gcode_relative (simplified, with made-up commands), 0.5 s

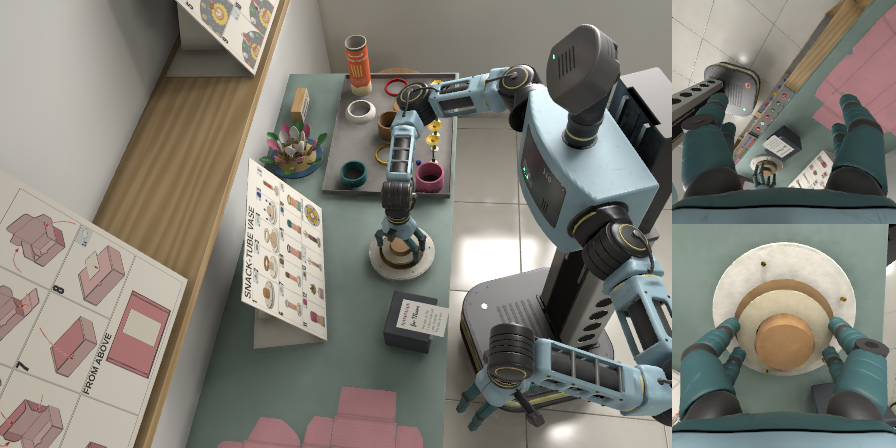R 422 -91 47, 0 1 -100, -74 67 0, 90, tips 19 -53 132, 19 53 132, -19 53 132, -19 -53 132. L 369 430 297, 0 0 -100, 96 28 0, 112, tips 19 66 131, 19 -66 131, -19 -66 131, -19 66 131. Base. Camera 579 726 1362, 0 -58 -81, -97 19 -14

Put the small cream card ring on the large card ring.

T1 G91 G1 X0.3 Y0.1 Z-1.2 A0.0 B0.0 C0.0 S92.0
T1 M100 (thumb) 0.2 -14.2 -1.1
T1 M100 (index) -1.0 21.5 -1.1
T1 M100 (middle) -1.0 23.5 -1.1
T1 M100 (ring) -1.0 -20.9 -1.0
